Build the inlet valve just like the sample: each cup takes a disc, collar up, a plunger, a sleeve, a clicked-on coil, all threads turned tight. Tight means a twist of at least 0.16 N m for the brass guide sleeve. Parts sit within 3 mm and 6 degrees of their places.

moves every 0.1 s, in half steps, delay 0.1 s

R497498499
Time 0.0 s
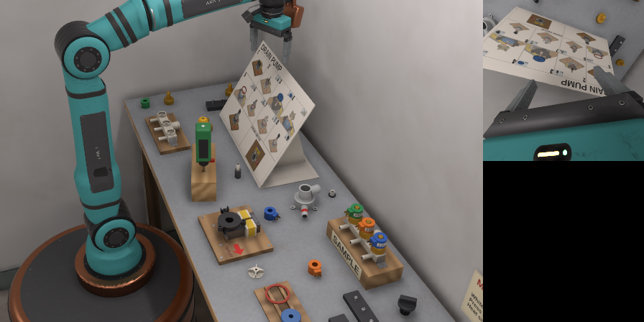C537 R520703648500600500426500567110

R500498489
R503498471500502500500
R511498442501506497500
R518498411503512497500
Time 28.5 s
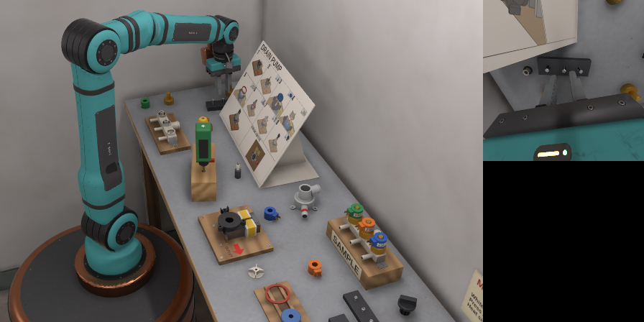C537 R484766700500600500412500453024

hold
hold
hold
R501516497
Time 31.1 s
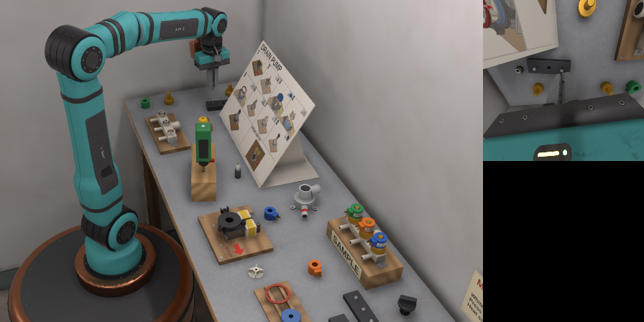C537 R472755693501600500412501452006

R360480408
R360502409
R373522415
R389534426
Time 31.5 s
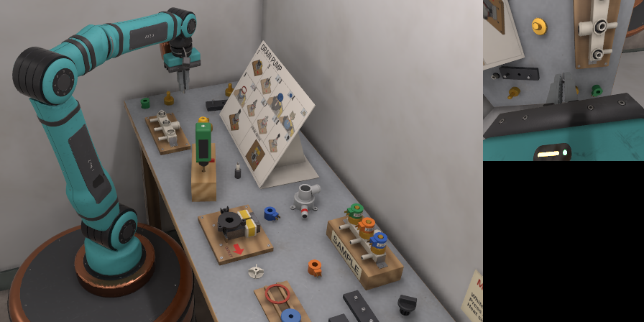C537 R449751678501600500412501453006

R415536444
R439532460
R465520477
hold
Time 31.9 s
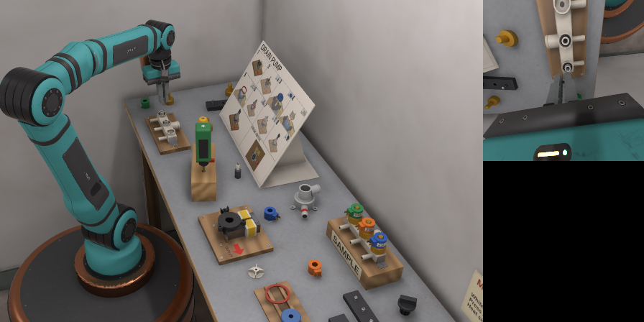C537 R435757668501600500412501453006

hold
hold
hold
R499508498
R497516499
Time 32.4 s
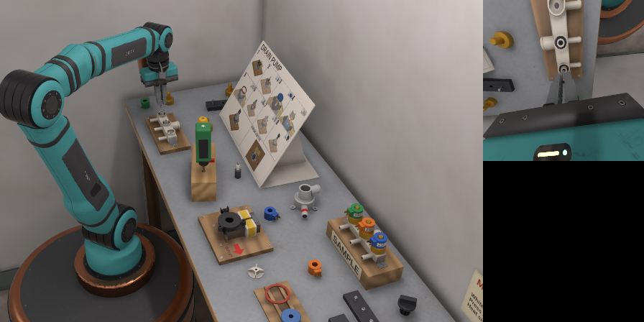C537 R434758668500600500412500453006

R497520499
R497520499
R499518498
R499518498
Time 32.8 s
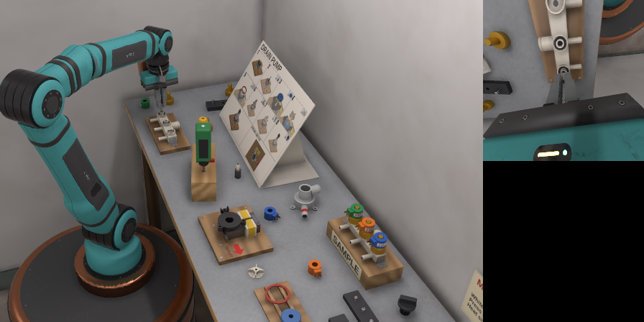C537 R434762668500600500412500453006

R499516498
R498512501
R498506501
hold
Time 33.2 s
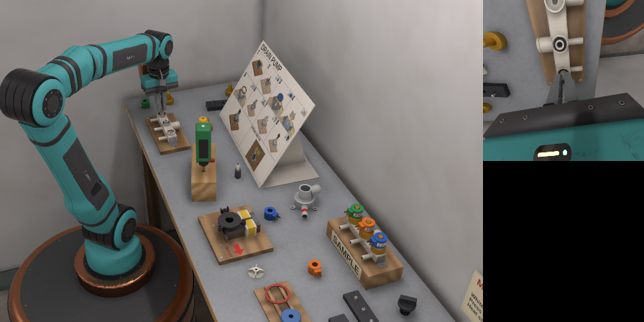C537 R434764668500600500412500453006

R499500498
hold
hold
R499498498500500500512
hold
